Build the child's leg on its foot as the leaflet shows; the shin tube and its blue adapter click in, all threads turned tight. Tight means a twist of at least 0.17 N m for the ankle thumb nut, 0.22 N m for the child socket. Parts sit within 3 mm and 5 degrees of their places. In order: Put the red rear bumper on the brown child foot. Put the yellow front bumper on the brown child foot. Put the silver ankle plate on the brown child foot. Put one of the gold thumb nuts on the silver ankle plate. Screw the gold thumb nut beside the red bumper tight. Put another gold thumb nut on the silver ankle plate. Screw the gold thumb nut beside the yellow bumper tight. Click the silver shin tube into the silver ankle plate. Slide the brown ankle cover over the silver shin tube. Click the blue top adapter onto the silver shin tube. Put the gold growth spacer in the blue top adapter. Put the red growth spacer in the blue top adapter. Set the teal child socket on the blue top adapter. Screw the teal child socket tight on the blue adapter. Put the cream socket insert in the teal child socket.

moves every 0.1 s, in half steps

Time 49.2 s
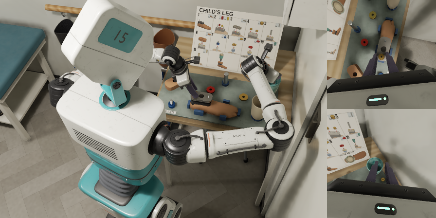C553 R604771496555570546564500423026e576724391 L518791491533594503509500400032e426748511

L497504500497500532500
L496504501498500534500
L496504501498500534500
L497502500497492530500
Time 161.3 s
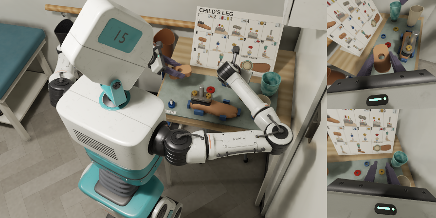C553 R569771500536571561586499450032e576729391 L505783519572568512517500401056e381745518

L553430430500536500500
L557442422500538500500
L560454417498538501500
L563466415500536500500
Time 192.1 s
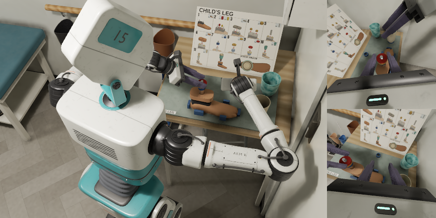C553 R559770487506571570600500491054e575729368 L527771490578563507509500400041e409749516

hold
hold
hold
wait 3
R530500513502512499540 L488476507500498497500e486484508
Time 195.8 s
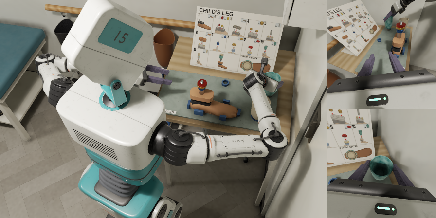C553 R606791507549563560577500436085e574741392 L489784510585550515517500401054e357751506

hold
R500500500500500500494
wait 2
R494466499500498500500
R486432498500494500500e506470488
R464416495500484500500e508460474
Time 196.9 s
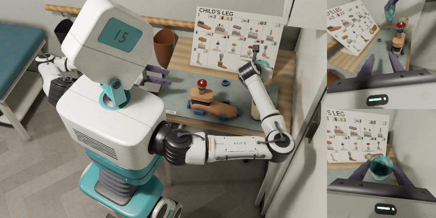C553 R586765504535563569590499455085e576731385 L489784510585550515517500401054e357751506

R408436484501474502500
R405440484501474502500
R405442484500474500500
R404444485500474500500
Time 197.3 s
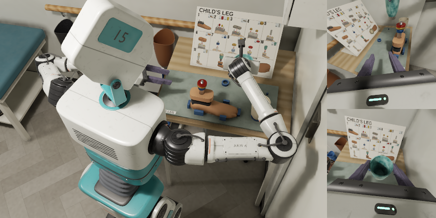C553 R566752500521563575596500474085e576727381 L489784510585550515517500401054e357751506

R401448482500474500500e500476500 Le498500501
R398450481500474500500
R398452481500474500500
R396458481501474502500
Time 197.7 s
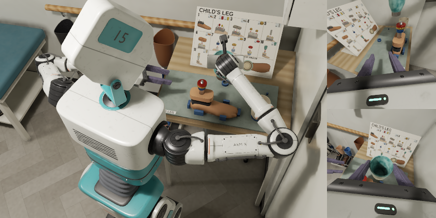C553 R543741496506563577600499493085e576723382 L489784510585550515517500401054e357751506

R397466480501476502500
R412482483500480500500
R432498489500484500500
R460510493501488502500
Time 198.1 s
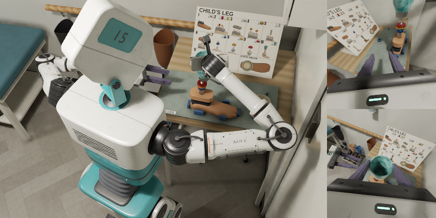C553 R527738493496563577600499506085e576721387 L489784510585550515517500401054e357751506

R482516496501492502500
R496514498
R499510498
hold
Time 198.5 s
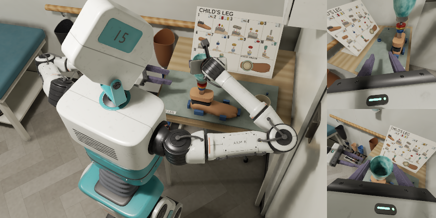C553 R525741492493563577600500509085e576722386 L489784510585550515517500401054e357751507

hold
R500500500
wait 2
R500502500
R501506502
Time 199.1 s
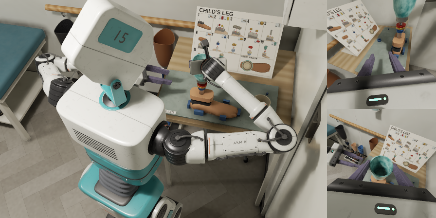C553 R525742492493563577600500509085e576722386 L489784510585550515517500401054e357751506

R503510500
R502510499
R499510498
R500510500e499496496
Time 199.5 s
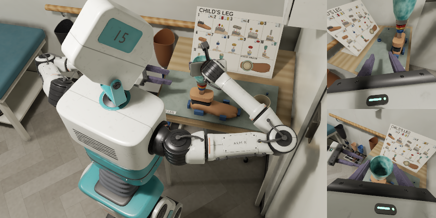C553 R525744492493563578600500509085e576723385 L489784510585550515517500401054e357751506

hold
hold
hold
R500504500499500498513
R500502500
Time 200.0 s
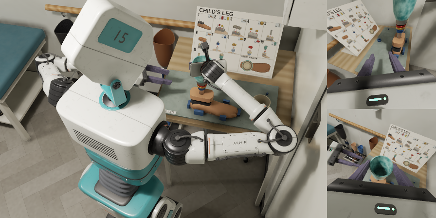C553 R525744492493563578600500509085e576723385 L489784510585550515517500401054e357751506

hold
hold
hold
hold
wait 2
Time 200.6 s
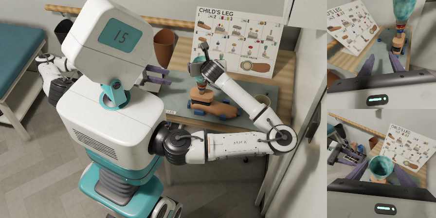C553 R525745492493563577600499509098e576722385 L489784510585550515517500401054e357751506

R500500500486500501500 L523488478502502496503
R499500498472500499500 L548476454501506492500
R499502498468500497500 L566480438502508489500
R500504497466500495500 L573488430500508487500
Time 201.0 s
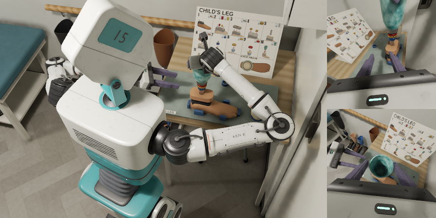C553 R525745492494577563600500509098e576718394 L500780499589544511512500401057e365758508

R500504497468500497500 L565494436500508487500e566552495
R500504497468500497500 L550498450500506490500e551538494
R500504497468500497500 L534504465501504494500e534528492
R499504498466500498500 L520508480502502496500e520518493
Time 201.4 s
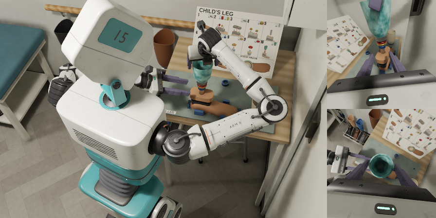C553 R525746491496591542600500509098e572712406 L511780490592538508509500400057e377767507

R500506497468500497500 L510508490500502497500e506510495
R500506497466500495500 L504506495
R500504497468500497500
R499506496468500497500e468472547
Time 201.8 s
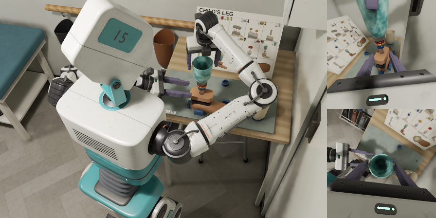C553 R525747490498598517600501510098e566708419 L511781489592538507508499400057e378769506

R499506496468500497500e464462542
R500504497469494496500e464460535
R500502497482458496500e474458515
R502500499496420498500
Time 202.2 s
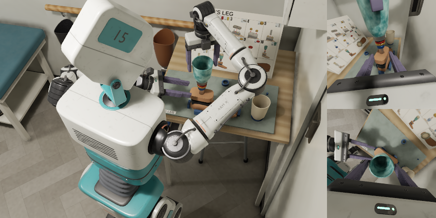C553 R525748490500600499595500531098e559699426 L511781489592538507508499400057e378769506

R502500499502404499500e502500499
R500502500500402500500e499492496
R498500501500402500500
R498498501501400502500e502502499
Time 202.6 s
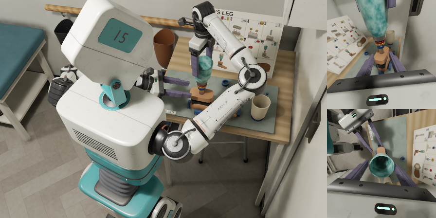C553 R525748490500600500548500588098e558698425 L511781489592538507508499400057e378769506

R500500500500400500500
R501500502500400500500e499496498
R500502500498400501500
R500500500500402500500e501504502 L500500500
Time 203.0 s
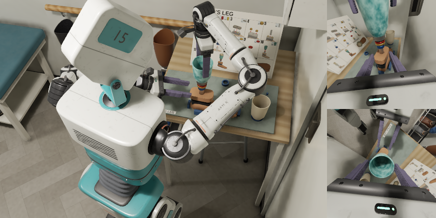C553 R525748490500600500474500597098e559699425 L511781489592538507508499400057e378769506

R500500500500402500500e500502503
R500498500500400500500e499492496
R500500500500400500500
R500500500500402500500
